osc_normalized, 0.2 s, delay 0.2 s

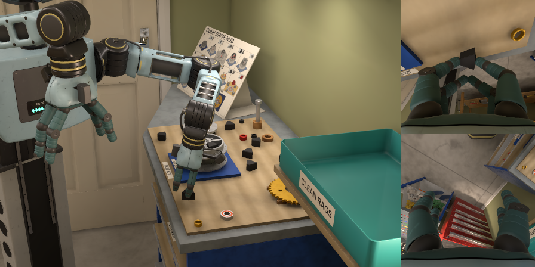R 561 -193 371, 0 0 -100, 0 100 0, 112, tips 19 -66 131, 19 66 131, -19 66 131, -19 -66 131. L 428 187 65, -15 -14 -98, 66 -75 0, 23, tips 18 19 130, 19 -20 131, -19 -7 127, -19 7 126. Base. Camera 1347 -639 785, -65 64 -41, 70 72 0

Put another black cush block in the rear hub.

[-0.001, 0.003, 0.001, 0.000, 0.000, 0.000, -1.00, 0.000, 0.000, 0.000, 0.000, 0.000, 0.000, 0.000, 0.000, 0.000, 0.000, 0.000, 0.000, -0.152, 0.212, 0.143, 0.007, 0.001, -0.025, 0.85, 0.000, 0.000, 0.000, 0.000, 0.000, 0.000, 0.000, 0.000, 0.000, 0.000, 0.000, 0.000, 0.000, 0.000, 0.000]
